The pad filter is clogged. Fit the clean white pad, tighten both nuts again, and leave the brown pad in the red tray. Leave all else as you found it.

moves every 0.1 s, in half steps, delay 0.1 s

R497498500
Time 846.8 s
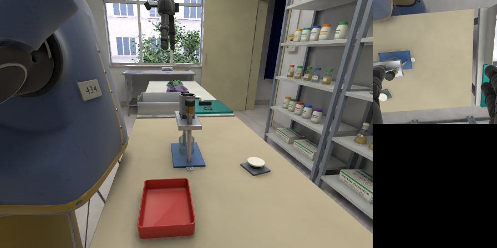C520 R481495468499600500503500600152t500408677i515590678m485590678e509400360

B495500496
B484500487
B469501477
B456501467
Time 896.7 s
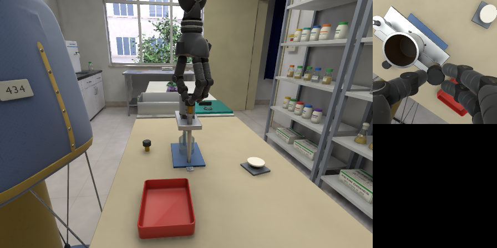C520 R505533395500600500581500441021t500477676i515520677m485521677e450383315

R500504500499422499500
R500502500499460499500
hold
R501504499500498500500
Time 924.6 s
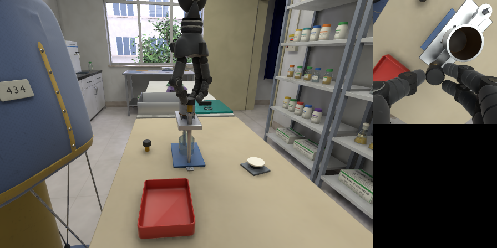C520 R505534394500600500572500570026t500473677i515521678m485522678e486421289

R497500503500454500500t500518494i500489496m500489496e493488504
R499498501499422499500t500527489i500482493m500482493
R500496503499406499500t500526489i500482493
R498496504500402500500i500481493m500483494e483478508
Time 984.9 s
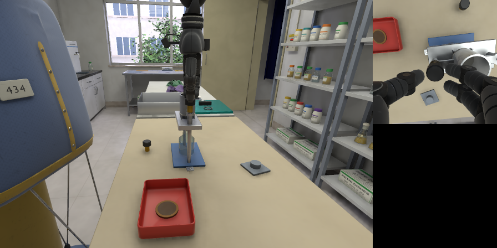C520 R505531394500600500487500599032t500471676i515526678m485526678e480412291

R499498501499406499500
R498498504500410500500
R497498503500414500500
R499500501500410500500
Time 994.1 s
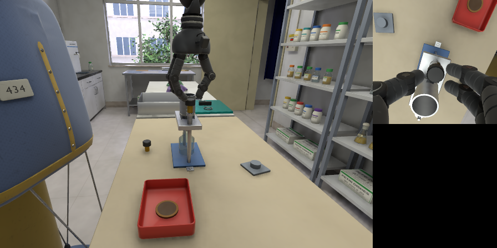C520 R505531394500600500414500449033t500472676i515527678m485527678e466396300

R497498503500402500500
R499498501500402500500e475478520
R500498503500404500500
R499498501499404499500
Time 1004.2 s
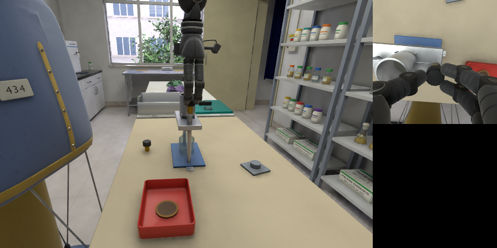C520 R505534394500600500495500400020t500476676i515518676m485519677e461391305

R499498501499598499500i500484494
R499498501500598500500t500524490e525524483
R499498501500598500500t500523490
R499498501500600500500
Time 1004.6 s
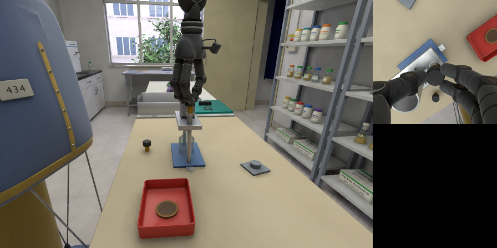C520 R505534394500600500428500430019t500476676i515518676m485519677e467397300

R500498503500600500500t500523491i500486495m500483494e526526484
R500498503500598500500
R500498503500598500500t500522491
R500498503500598500500t500521491e525526486
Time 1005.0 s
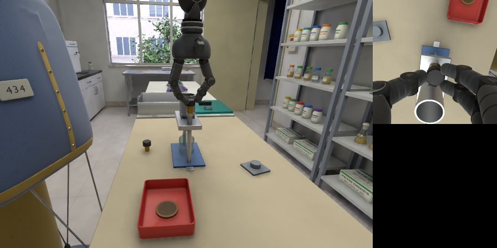C520 R505534394500600500400500499019t500477676i515518677m485519677e473403296

R500498503500598500500t500520492i500486495m500484494
R498498504499598499500t500519492
R500498503500598500500i500487495m500485494e520526490
R500498503500596500500t500518492
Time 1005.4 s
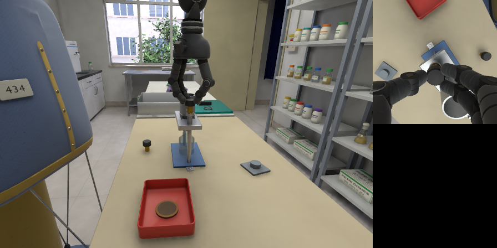C520 R505534394500600500426500567019t500477676i515518677m485519677e477408294

R500498503500594497500t500518493
R501498504500594497500e519524491
R501498504500594500500
R501498504500594500500e517524492
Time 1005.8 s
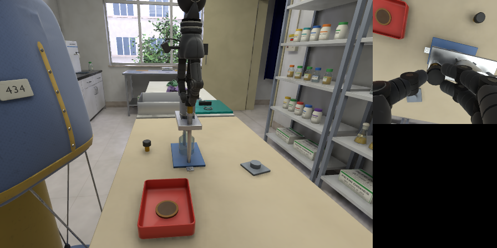C520 R504534394500600500490500599019t500477676i515519677m485519677e482414291

R503498503500594500500
R503498503500594500500e517524492
R503498503501594499500
R503498503500576497500
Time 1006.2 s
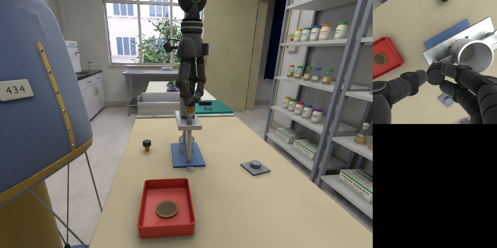C520 R504534394499600500558500582019t500477676i515518677m485519677e485419290

R503498503499538499500
R503498503500510500500
hold
Ri500489496m500488495
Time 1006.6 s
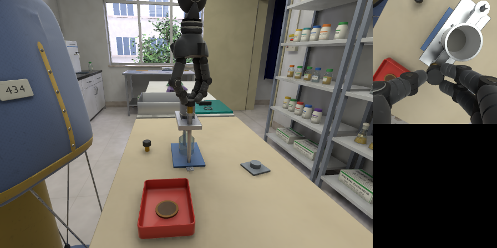C520 R504534394500600500577500564019t500476676i515518677m485518677e486421289

R501496501t500511496i500494498m500493498
R501492501t500501500i500499500m500499500e493490501
R501486501499492499500t500499500i500501500m500501500
R501484501499480499500t500497500i500503500m500503500
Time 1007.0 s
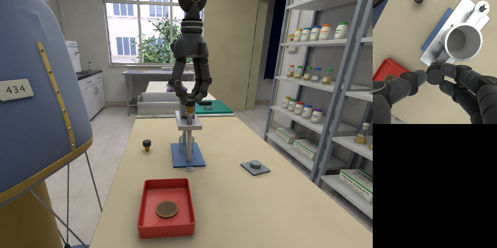C520 R505533394500600500577500564019t500476676i515518677m485517677e485419290

R498488504500458500500t500495500i500505500m500505500
R498492504500430500500t500496500i500507500m500508500e487482501
R497496503500412500500i500506501m500507501e483478505
R497498503500406500500i500505501
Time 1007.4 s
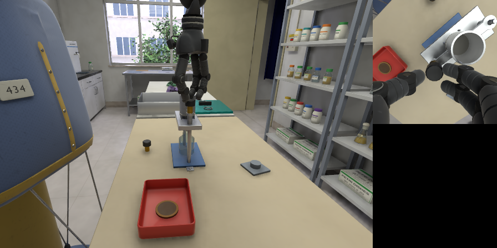C520 R505531394500600500545500589029t500472676i515523677m485523677e482415291

R499498501499406499500e484480506
R499498501499406499500
R497500503499406501500e484478509
R498498504499406501500
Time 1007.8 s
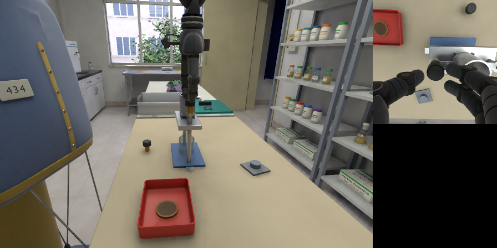C520 R505532394500600500474500597033t500472676i515527678m485527678e478410292

R498498504500406500500e481476509
R497498503500406500500
R499498501500406500500
R499498501500404500500e480478510
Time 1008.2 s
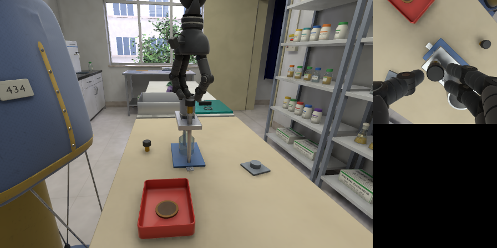C520 R505531394500600500417500556033t500472676i515527678m485527678e474405295

R500498503500402500500
R497498503500402500500e478476515
R497498503500402500500
R499498501499400499500e477476516
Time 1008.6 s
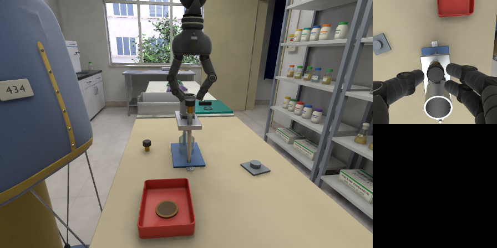C520 R505532394500600500401500484033t500472676i515527678m485527678e469399298

R500498503499400499500
R498498504500402500500e475478517
R499498501500406500500
R499498501500440500500
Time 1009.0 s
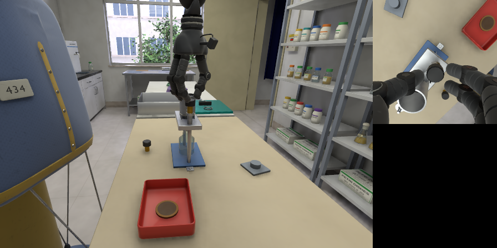C520 R505532394500600500439500421033t500472676i515527678m485527678e463393302

R499498501500480500500
hold
R500498503500500500500
hold
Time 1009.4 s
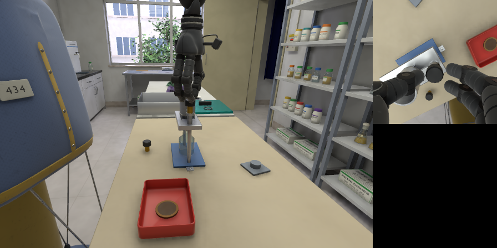C520 R505532394500600500454500411033t500472676i515527678m485527678e462393303

R497500503t500502500i500497500m500497500
R497510503t500510500i500490500m500490500
R500522503t500505499i500497499m500496499
R500518503t500501500i500499500m500499500
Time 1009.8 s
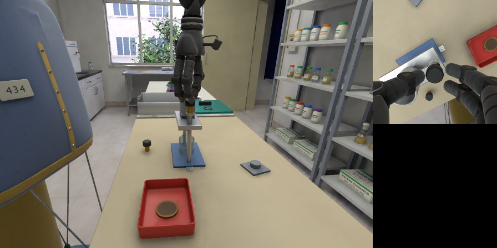C520 R505533394500600500455500411023t500476676i515522678m485522678e464394303

R499510501i500496500m500500501
Rt500509498i500493499m500493499
Rt500520493i500485495m500484495
R497498503500504500500t500528488i500482492m500478491
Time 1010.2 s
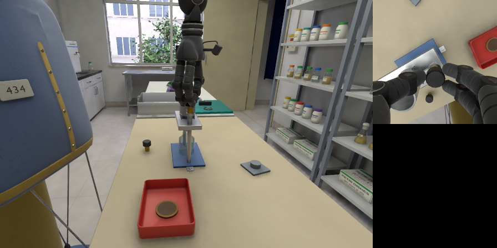C520 R505535394500600500455500411022t500475676i515519678m485522678e465395303

R496498501500508500500t500525490i500485494m500481493e501500499
R497498500500528500500t500526488i500483493m500480491e506504495
R497496500500548500500i500484494m500480492
R496496501500558500500
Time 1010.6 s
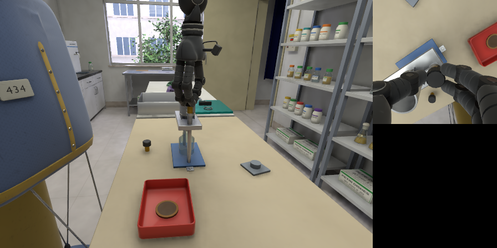C520 R505535394500600500442500419020t500477676i515518677m485521678e466396302

R496496501500558500500
R497496503500540500500
hold
hold
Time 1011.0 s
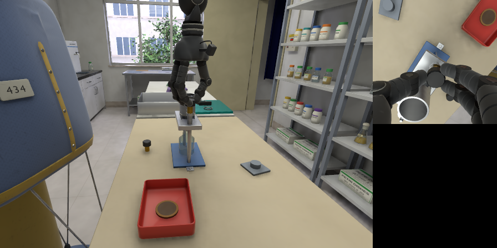C520 R505535394500600500418500442019t500477676i515518677m485521678e468398300

hold
Re512512492
Re526528481
Re537540475
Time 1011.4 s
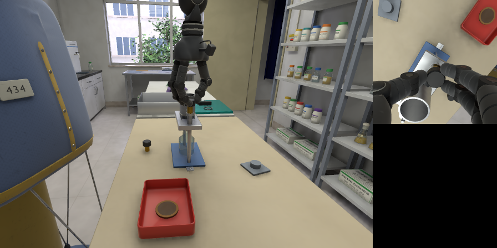C520 R505535394500600500418500442019t500477676i515518677m485521678e471401298

Re539544475
R497496503e538546476
Re538548476
Re538548479
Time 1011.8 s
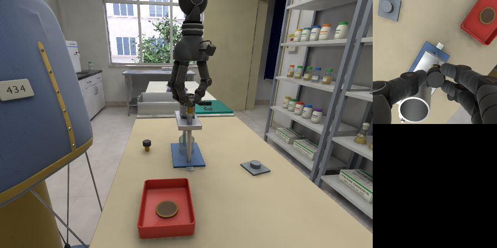C520 R505536394500600500419500442019t500477676i515518677m485521678e479410293

Re538550482
Re538552482
Rt500522491i500487495m500482493e535550485
Rt500509497i500494498m500492498
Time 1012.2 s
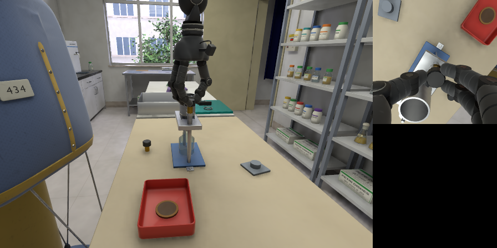C520 R505536394500600500419500442019t500477676i515518677m485521678e486420290

R497492503t500499500i500501500m500501500e497496500
R497482503t500498500i500502500m500502500e477468505
R497468503t500497500i500503500m500503500e473464503
R494458505500498500500t500497500i500503500m500503500e477470499
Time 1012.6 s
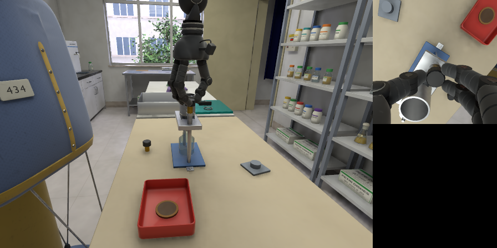C520 R505533394500600500418500442024t500475676i515520677m485523678e483415290

R488460508500494500500i500507500m500505500
R466464522500486500500t500497500i500507501
R437468541500474500500m500503500
R414484554499462499500i500503501
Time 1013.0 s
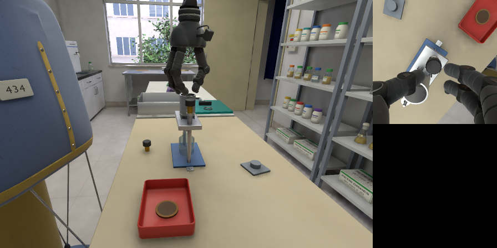C520 R500525397500600500423500436032t500471676i515526678m485527678e479410293

R402504562497452500500i500502500m500501500e495484554
R404532560499446501500e506498557
R412556555500444503500e517512560
R424576547500442503500
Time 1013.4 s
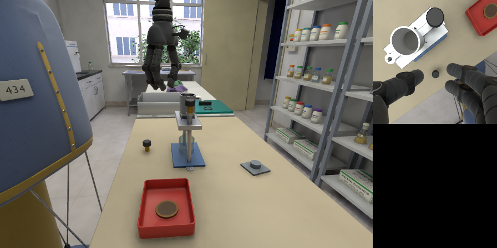C520 R479528410501600499452500412035t500471676i515528678m485528678e479408307

R436592539501440501500
R450604532501440501500
R465610524501444501500e539550561
R475606514501452501500e536550554
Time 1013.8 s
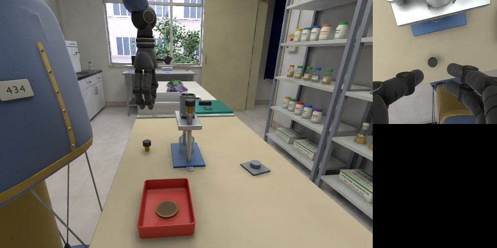C520 R466549418500600499495499400035t500471676i515528678m485528678e486417323

R484594509501460501500e533552543
R491578505500470500500e540562526
R497560503501480499500e535558514
R499544501501486499500
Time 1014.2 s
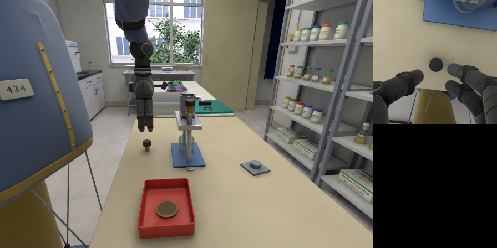C520 R463569419500600499523499403035t500471676i515528678m485528678e493428331

R496530501501492499500
R496516501500496500500
hold
hold
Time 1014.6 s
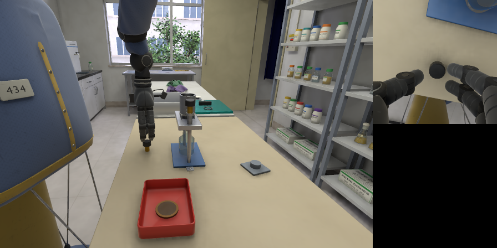C520 R463575419500600499528500404035t500471676i515528678m485528678e495431333

hold
hold
R500514500
R501528499
R501530499
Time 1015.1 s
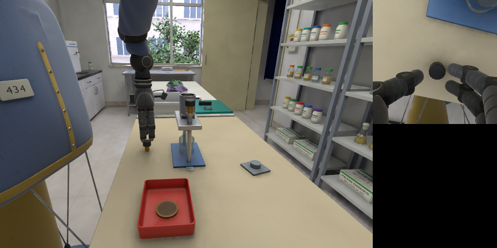C520 R463577419500600500528500404035t500471676i515528678m485528678e496434333

R500524500
R499514501
hold
hold
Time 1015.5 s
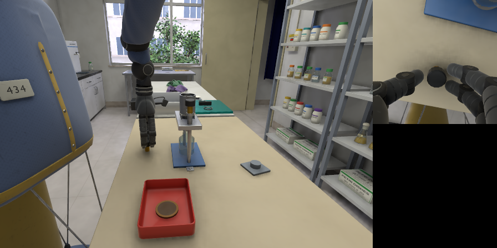C520 R464582419500600500528500404035t500471676i515528678m485528678e497436335

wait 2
Rt500503500i500496500m500495500
Rt500504500i500495500
Rm500495500
Rt500504500i500495500m500496500
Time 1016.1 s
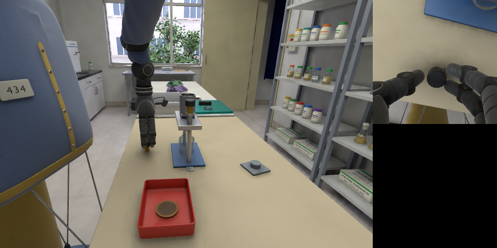C520 R464582419500600500528500404029t500473676i515525678m485525678e497436334

Rt500502500i500499500
Rt500508497i500494498m500493497
Rt500509497i500493498m500491497
Rt500506498i500496499m500494498
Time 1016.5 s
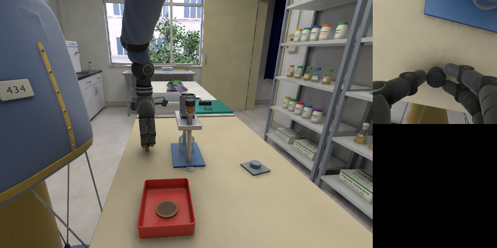C520 R464582419500600500528500404023t500476676i515521677m485523678e497436334

R499496501t500507498i500496499m500493498
R499484501501498499500t500508498i500496499m500491498
R499466501501494499500t500509497i500494498m500490497
R499442499500486500500
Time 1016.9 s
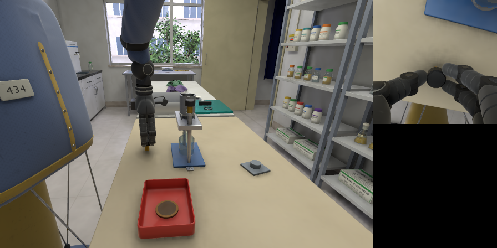C520 R464580419500600500529500404022t500477676i515520677m485522678e496434333

R501422499499474501500m500491497
R508402503499460501500e459430464
R517388506500448500500t500509497m500490497e450420459
R528382507500440500500t500510497i500494498m500489497e445422458
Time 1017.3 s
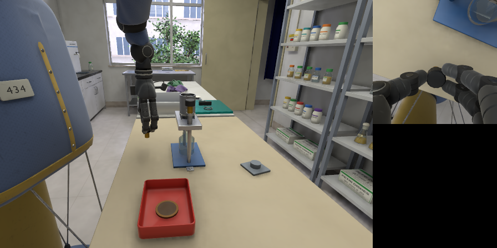C520 R466561419500600500551500414021t500477676i515520677m485522678e488419325

R539384508499434501500
R552390510499434501500
R563398513499434501500m500490497
R577414517499436499500t500509497
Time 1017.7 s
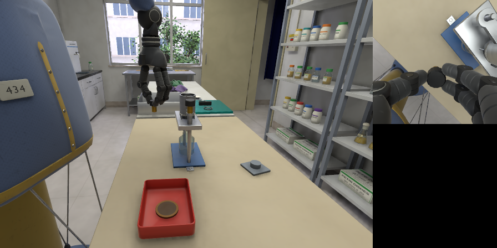C520 R476536421500600500586500449021t500477676i515520677m485522678e476404318

R587430518499442499500i500495499m500491497e460460509
R584458518500454500500t500508498e475476520
R573488515500466500500
R549514509499476499500
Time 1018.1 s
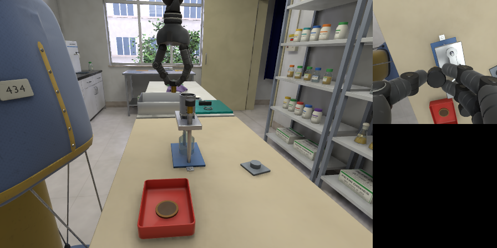C520 R494524424499600500599501486021t500477676i515520677m485522678e470399321

R525526507500486497500t500507498i500496499m500492498
R507518505500494497500t500506498i500497499m500493498
R500504500t500505498i500498499m500494498
Rt500504498i500499499m500495498
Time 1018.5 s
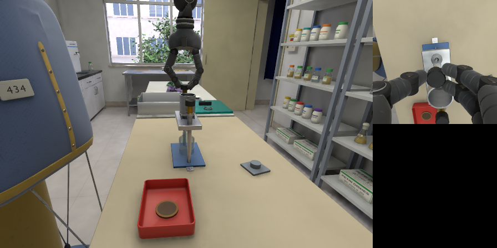C520 R500528425500600500600500496022t500477676i515520678m485522678e471400324

Rt500502499i500500499
R497498503t500503499i500499500
R498498507t500505498i500498499m500494498
R500500508t500507498i500496499m500493498
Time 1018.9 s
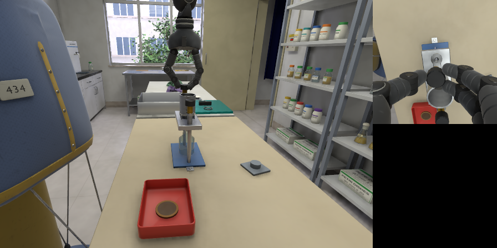C520 R500528425500600500600500496023t500476676i515521677m485522678e471400324

R498500510t500508498
R498500510
R498500510t500507498m500492498
R498500510t500506498
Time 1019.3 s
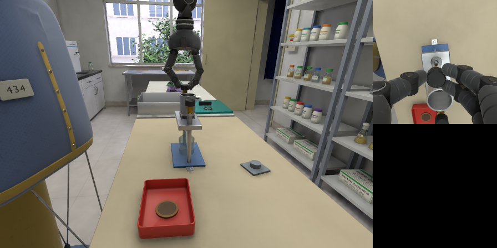C520 R500529427500600500600500496022t500477676i515520677m485522678e471400326

R498502510
R500502508i500498500m500493498
R500504506t500505499m500494498
R499506501
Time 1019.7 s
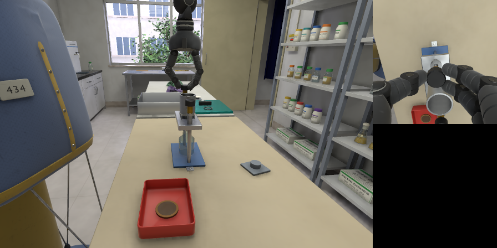C520 R500529429500600500600500496022t500477676i515521677m485522678e472401328

R497508500t500504499
R499508501i500498499m500495498
R499508501t500504498i500499499
R499508501t500503499
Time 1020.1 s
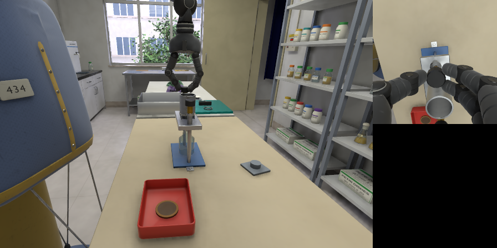C520 R500532429500600500600500496022t500476677i515520678m485522678e473402328

R497508500m500496499
R497508500t500505499i500498500m500494499
R499508501t500506498m500494498
R499508501
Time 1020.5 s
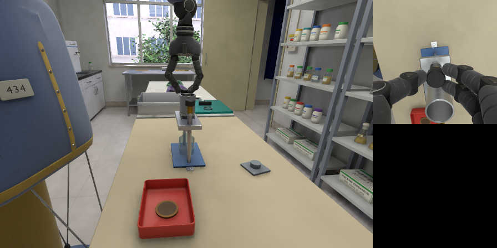C520 R500534429500600500600500496023t500476676i515521677m485522679e474403328

R499498501t500507498i500497499m500493498
hold
hold
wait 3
R500498500500502500500t500505498
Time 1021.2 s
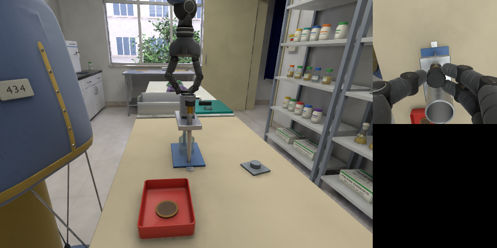C520 R500534429500600500600500496022t500477676i515520677m485522678e474403328

R503498497500512500500t500508497i500495498m500491497
R503498497500546500500t500513495i500492497m500487495
R501496499500582500500t500519493i500489497m500485495
R501496499501598499500t500522491i500488496m500483494
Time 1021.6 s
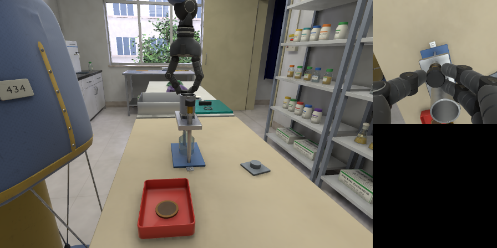C520 R500534429500600500593500463021t500476676i515518677m485521678e478407326

R499496499501600499500
R499496499500600500500m500484494
R499496499500600500500t500520492i500490496m500485494
R499496499500600500500t500519493m500486495
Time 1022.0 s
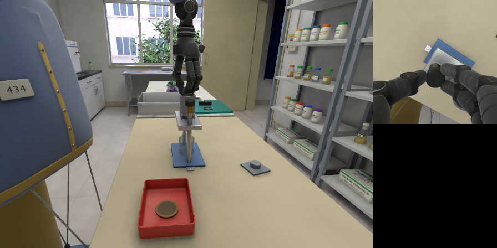C520 R501534429500600501542501409020t500476676i515518677m485520678e485415323

R497496500500600500500i500491497e523528495
R497496500500598500500
R497496500500596500500m500486495
R497496500500594500500t500518493i500491497
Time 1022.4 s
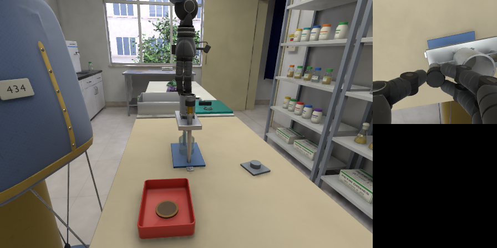C520 R501534428500600500469500405020t500476676i515518677m485520678e490421321

R497496500500594500500
R496496501500594500500t500517493i500492497m500487495
R496496501500596500500t500517494e516526497
R497496503500594500500
